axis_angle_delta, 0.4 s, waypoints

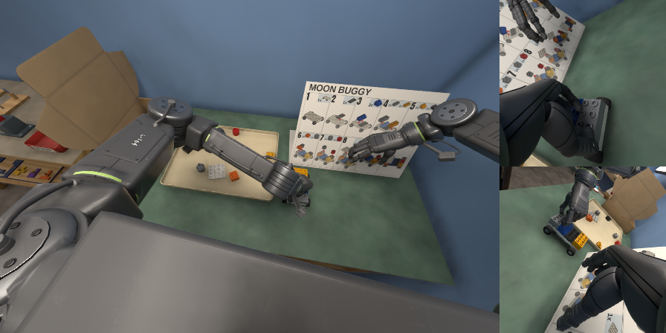R 489 -283 129, 0 0 -100, -11 99 0, 80, tips 13 -7 104, 18 85 106, 3 85 106, -11 86 102, -23 83 88. L 354 -96 51, -7 -3 -100, -73 69 3, 17, tips 14 -19 91, 14 -58 91, 5 -38 53, -8 -36 48, -18 -34 44. Camera 120 14 577, 50 12 -86, 23 -97 0

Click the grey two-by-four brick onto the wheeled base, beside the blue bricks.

right position: 0.0 0.0 0.0; rotation: -0.97 0.12 0.20 0.1; gripper: 8.0; thumb: 0.0 0.0 0.0; index: 0.0 0.1 0.0; middle: 0.0 0.0 0.0; ring: 0.0 0.0 0.0; little: 0.0 0.2 -0.1
left position: 0.0 0.0 0.0; rotation: 0.77 0.54 0.34 0.1; gripper: 1.3; thumb: 0.0 -0.1 0.0; index: 0.0 0.1 0.0; middle: 0.0 0.0 0.0; ring: 0.0 0.0 0.0; little: 0.0 -0.1 0.0
